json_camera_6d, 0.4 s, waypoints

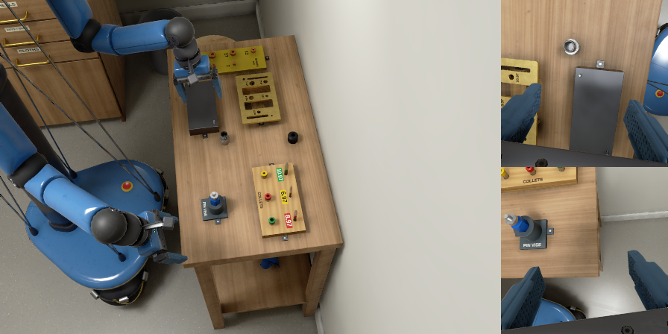R -185 180 1326, 53 24 82, 27 86 -43, 94. L -141 -210 1554, 19 63 76, -98 13 14, 94. Base. Camera 1398, -2 -50 -87
{"right": {"position": [-0.185, 0.180, 1.326], "rotation": [0.806, -0.449, -0.385, 0.272, 0.859, -0.433], "gripper": 0.094}, "left": {"position": [-0.141, -0.210, 1.554], "rotation": [0.010, 0.770, -0.638, -0.982, 0.127, 0.137], "gripper": 0.094}, "base": [0.000, 0.000, 0.000]}

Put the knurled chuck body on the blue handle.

{"right": {"position": [-0.186, 0.180, 1.326], "rotation": [0.806, -0.450, -0.385, 0.273, 0.859, -0.433], "gripper": 0.094}, "left": {"position": [-0.142, -0.210, 1.554], "rotation": [0.010, 0.770, -0.638, -0.982, 0.127, 0.137], "gripper": 0.094}, "base": [0.057, -0.061, 0.009]}
